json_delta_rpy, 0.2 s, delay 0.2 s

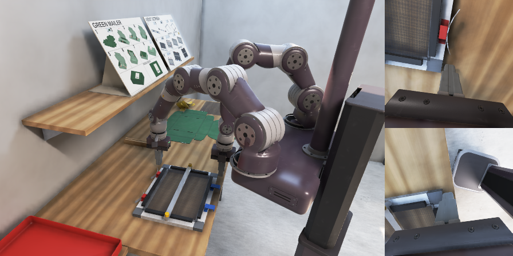R 279 -13 35, 1 0 -100, -90 -43 -1, 0. L 532 108 35, -1 0 -100, 90 44 -1, 0. Base. Camera -183 776 681, 56 -70 -44, -77 -64 4

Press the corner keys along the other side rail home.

{"right": {"position": {"x": 0.3, "y": 0.6, "z": -6.3}}, "left": {"position": {"x": -0.6, "y": -0.9, "z": -7.3}}}
